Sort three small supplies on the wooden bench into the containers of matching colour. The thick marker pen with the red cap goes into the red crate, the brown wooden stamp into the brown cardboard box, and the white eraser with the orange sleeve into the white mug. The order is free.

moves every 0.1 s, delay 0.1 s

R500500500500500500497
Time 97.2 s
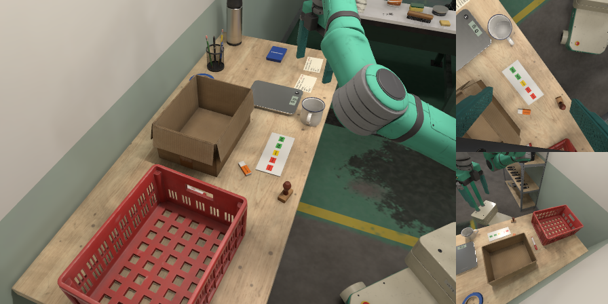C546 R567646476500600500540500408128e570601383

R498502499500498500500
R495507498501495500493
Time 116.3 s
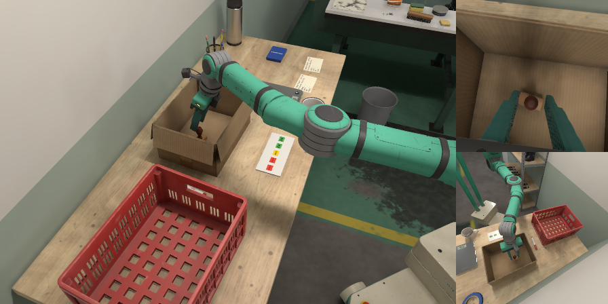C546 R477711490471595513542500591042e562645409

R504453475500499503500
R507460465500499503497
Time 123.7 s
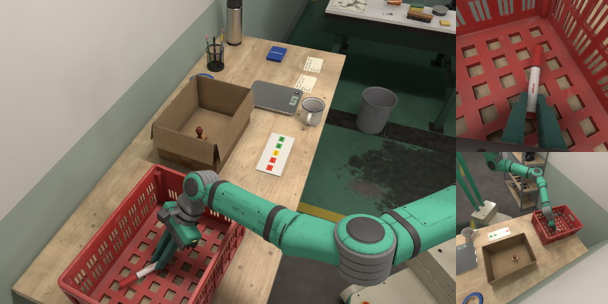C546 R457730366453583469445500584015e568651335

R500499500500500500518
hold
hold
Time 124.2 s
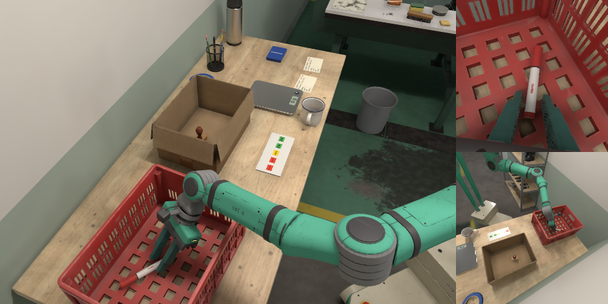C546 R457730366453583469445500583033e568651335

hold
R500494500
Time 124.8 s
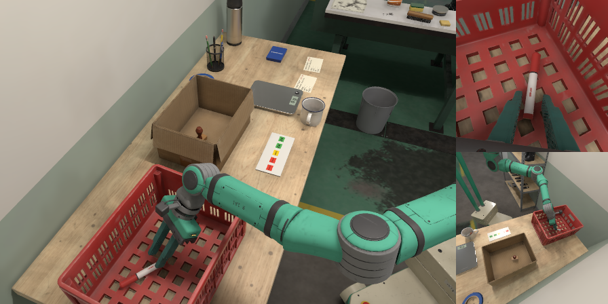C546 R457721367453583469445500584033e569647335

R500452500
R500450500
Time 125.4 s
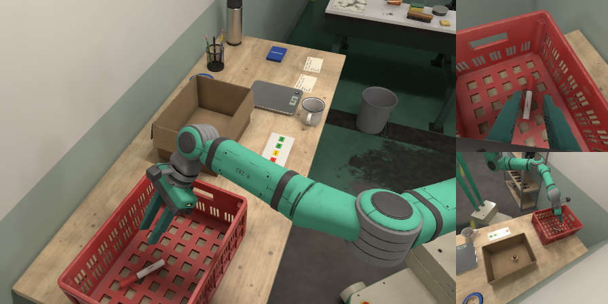C546 R457690367453583470445500584051e571631335

R522459500500500500540
R527464501500500500540
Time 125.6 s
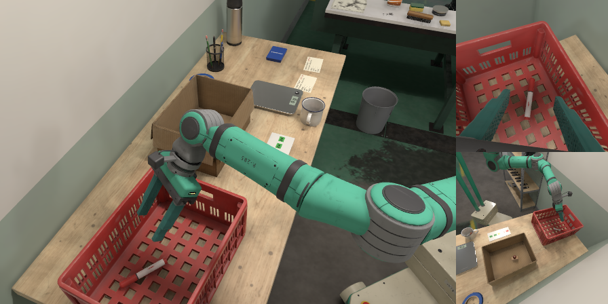C546 R460680367453583470445500584087e572625334

R527470501500499500525
R521479501
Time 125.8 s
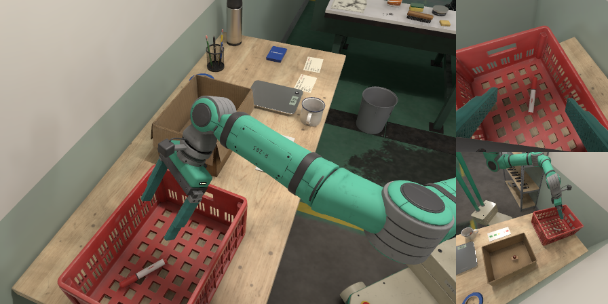C546 R466672367453583470445499584126e576620330

R514487501500500499500
R507494500
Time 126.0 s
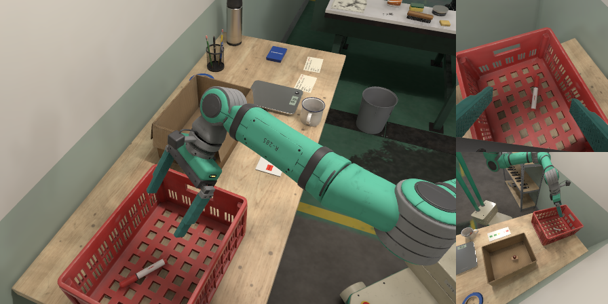C546 R470668367453583469445499583128e578616328

hold
hold
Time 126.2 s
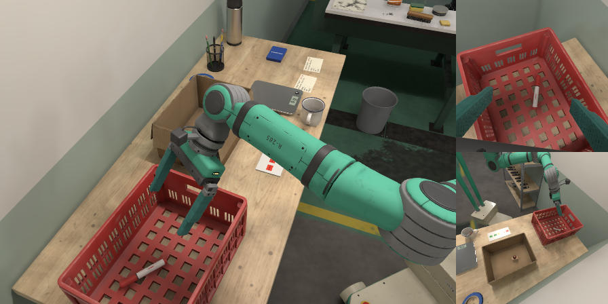C546 R472667367453583469445500584128e579615327

hold
hold
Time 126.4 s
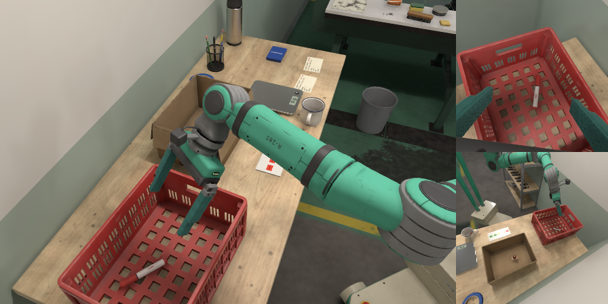C546 R472667367453583469445500584128e579615327

hold
hold
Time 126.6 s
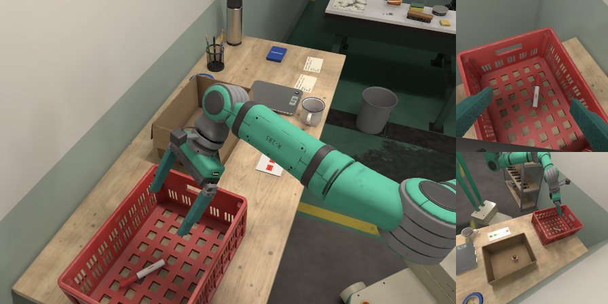C546 R472667367453583469445500584128e579615327

hold
hold
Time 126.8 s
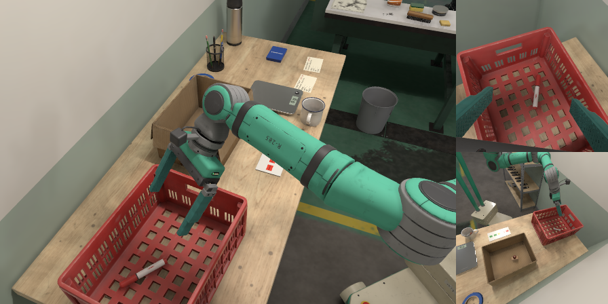C546 R472667367453583469445500584128e579615327

hold
hold
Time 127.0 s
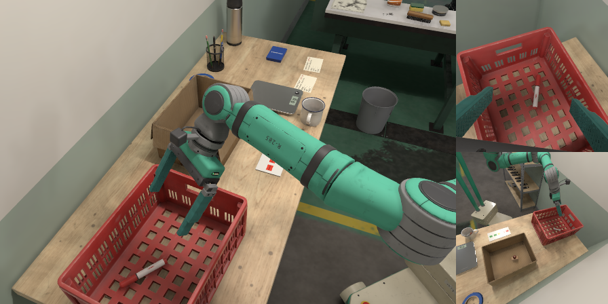C546 R472667367453583469445500584128e579615327

done
